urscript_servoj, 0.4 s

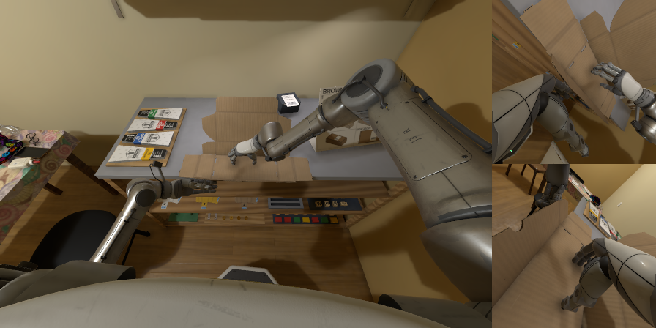R joints 91 20 -131 84 66 7 20, 629 62 838, 12 2 -99, 1 100 2, 79, tips 11 4 134, 24 99 136, 6 99 135, -11 99 131. L joints -11 30 -7 128 67 -65 97, 450 170 914, 9 -100 -3, -54 -7 84, 104, tips 9 10 133, 24 -115 134, 6 -112 136, -11 -113 131. Torso joints 801. Base. Head 5 53. Camera 126 8 1492, 60 5 -80, 9 -100 0
servoj([1.5884, 0.3519, -2.2920, 1.4662, 1.1592, 0.1287, 0.3446]) # right
rq_move(60) # right
set_thumb([0.011, 0.004, 0.134]) # right
set_index([0.024, 0.099, 0.136]) # right
set_middle([0.006, 0.099, 0.135]) # right
set_ring([-0.011, 0.099, 0.131]) # right
servoj([-0.1947, 0.5150, -0.1280, 2.2418, 1.1704, -1.1322, 1.7002]) # left
rq_move(0) # left
set_thumb([0.009, 0.010, 0.133]) # left
set_index([0.024, -0.115, 0.134]) # left
set_middle([0.006, -0.112, 0.136]) # left
set_ring([-0.011, -0.113, 0.131]) # left
set_torso([0.801])
set_base([0.000, 0.000, 0.0000])
set_head([0.0891, 0.9206])

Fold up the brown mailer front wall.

servoj([1.5849, 0.3366, -2.3054, 1.4571, 1.1598, 0.1274, 0.3468]) # right
rq_move(61) # right
set_index([0.027, 0.101, 0.136]) # right
set_ring([-0.011, 0.100, 0.131]) # right
servoj([0.0173, 0.5841, -0.1446, 2.1763, 1.2506, -1.3501, 2.0436]) # left
set_index([0.029, -0.112, 0.135]) # left
set_base([0.000, 0.000, 0.0001])
set_head([0.0914, 0.9198])
